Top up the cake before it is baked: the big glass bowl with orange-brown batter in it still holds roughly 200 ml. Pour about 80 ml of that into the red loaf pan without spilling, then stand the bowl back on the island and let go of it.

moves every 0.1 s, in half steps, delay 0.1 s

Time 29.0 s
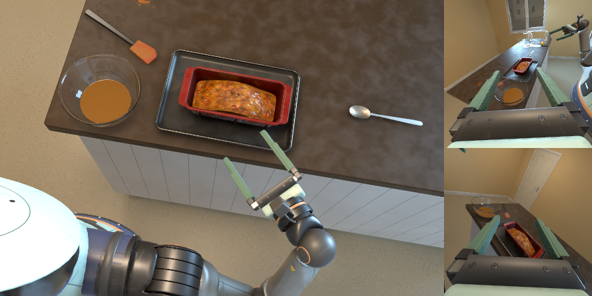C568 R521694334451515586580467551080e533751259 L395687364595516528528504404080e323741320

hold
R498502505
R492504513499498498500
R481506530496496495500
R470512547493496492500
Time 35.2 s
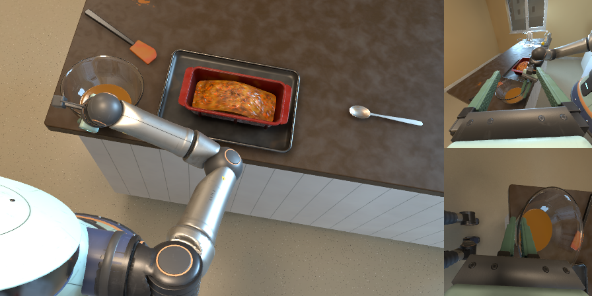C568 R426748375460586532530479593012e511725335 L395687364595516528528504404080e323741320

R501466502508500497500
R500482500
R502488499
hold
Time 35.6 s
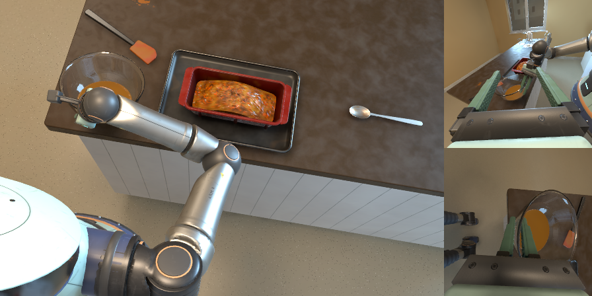C568 R426742375460585534530477593012e511723336 L395687365595516528528504404080e323741320

R503494501508500497500
hold
hold
hold
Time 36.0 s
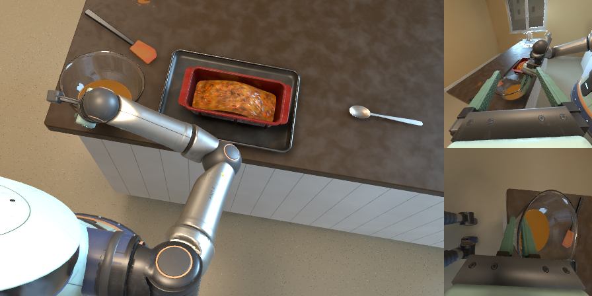C568 R426742376460585535530476592012e511723336 L395687364595516528528504404080e323741320

hold
hold
R500490500506502498500
R499484503506506498500
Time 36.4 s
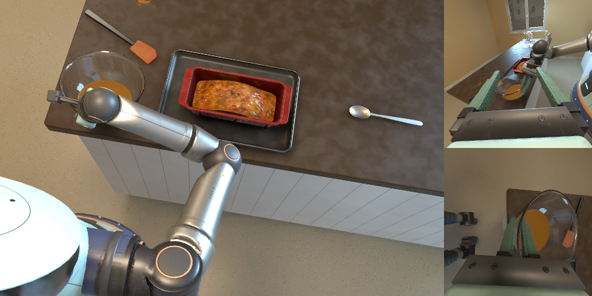C568 R426742376460585535530476592012e511723336 L395687364595516528528504404080e323741320

R498472505506514498500
R499462509504520499500
R509452514503524501500
R521444518502530506500
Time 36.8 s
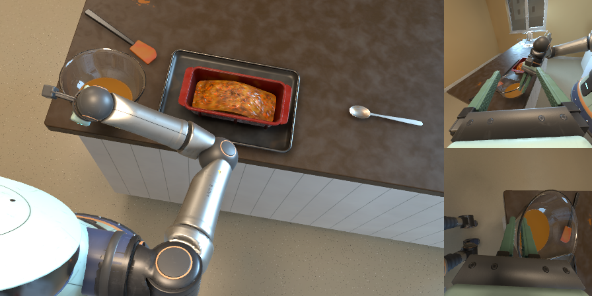C568 R425737377464585539541477588012e508719338 L395687364595516528528504404080e323741320

R538438518501532510500
R553436517500532513500
R567440517499530515500
R578440517498528520500
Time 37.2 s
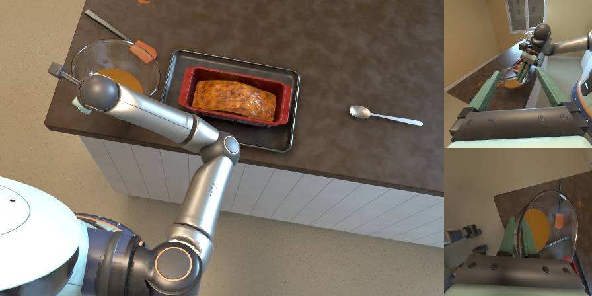C568 R434724381465583545563485576011e513716338 L395687364595516528528504404080e323741320

R586444514499524522500
R591448512501524521500e554508468
R597450510502522518500e554506466
R599454510502520518500e556502461
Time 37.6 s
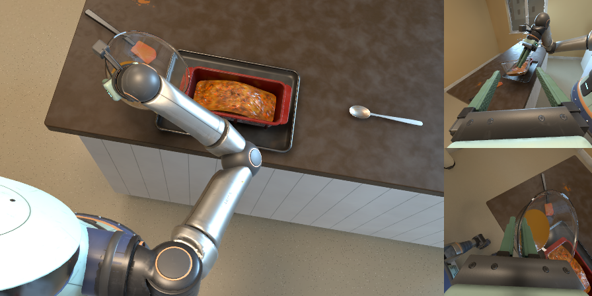C568 R453713384460577549578501563011e525717331 L395687365595516528528504404080e323742320

R599458510502518518500e557502457
R599460510503518520500e554502454
R598462506503516520500
R601464505501516521500
